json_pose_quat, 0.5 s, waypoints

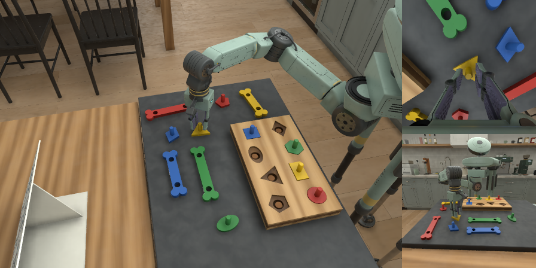R 728 77 43, 0 0 -100, 99 -16 0, 27. Base. Camera 555 789 822, 15 -64 -75, -98 -22 -1
{"arm": {"position": [0.728, 0.077, 0.043], "rotation": [0.001, 0.762, 0.648, 0.001], "gripper": 0.027}, "base": [0.000, 0.000, 0.000]}

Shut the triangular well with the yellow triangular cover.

{"arm": {"position": [0.728, 0.077, 0.039], "rotation": [0.000, 0.764, 0.645, 0.000], "gripper": 0.008}}
